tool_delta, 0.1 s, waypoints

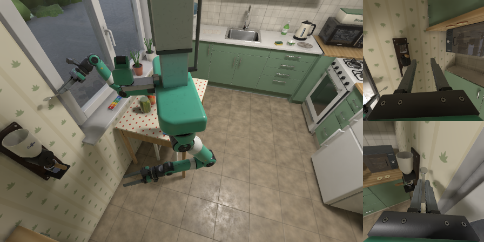R -652 544 703, -64 38 -67, -72 0 69, 8. L -311 888 350, -96 10 -25, 25 0 -97, 38. Base. Camera 1174, 0 75 67, 100 0 0

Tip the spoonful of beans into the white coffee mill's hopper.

R500501500500500500492 L500500500 B472448475
